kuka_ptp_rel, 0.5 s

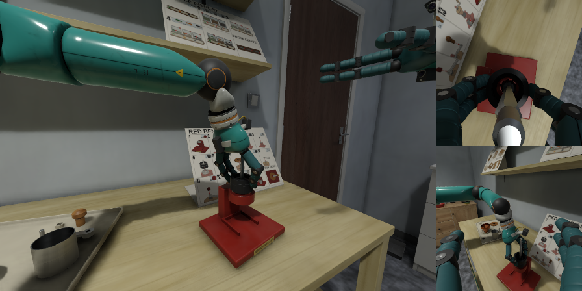R joints 48 45 9 90 121 -83 42, 489 -193 385, 11 99 -7, 99 -10 6, 126, tips 0 -75 146, 12 74 147, -12 74 147. L joints 94 38 -77 88 -100 64 -61, 553 -18 145, 31 -27 -91, -68 -74 -1, 50, tips 0 33 145, 12 -34 147, -12 -35 146. Torso joints 480. Base. Camera 200 9 276, 99 9 -14, 9 -100 0

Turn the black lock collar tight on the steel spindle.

R: PTP_REL {A1 0.04, A2 -0.01, A3 -0.04, A4 -0.08, A5 -0.02, A6 -0.01, A7 -0.03}
L: PTP_REL {A1 -3.36, A2 -4.45, A3 7.21, A4 -19.38, A5 21.18, A6 8.27, A7 -66.83}
L: GRIP(35.3)
